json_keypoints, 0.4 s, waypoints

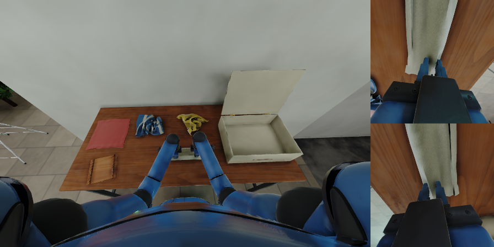R 449 -97 42, 0 0 -100, 100 0 0, 20. L 445 52 41, 0 0 -100, -100 0 0, 20. Base. Camera 104 -3 874, 60 -2 -80, -4 -100 0
{"right": {"points": [449.8, -97.7, 161.8, 429.3, -97.3, 41.8, 469.3, -97.3, 41.7]}, "left": {"points": [444.9, 52.6, 160.8, 424.8, 52.2, 40.8, 465.1, 52.3, 40.8]}, "base": [0.0, 0.0, 0.000]}

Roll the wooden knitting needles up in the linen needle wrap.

{"right": {"points": [454.1, -97.3, 185.2, 433.7, -96.9, 65.2, 473.7, -96.9, 65.1]}, "left": {"points": [448.8, 52.3, 184.6, 429.1, 52.1, 64.6, 468.4, 52.1, 64.6]}, "base": [-0.1, 0.2, 0.000]}
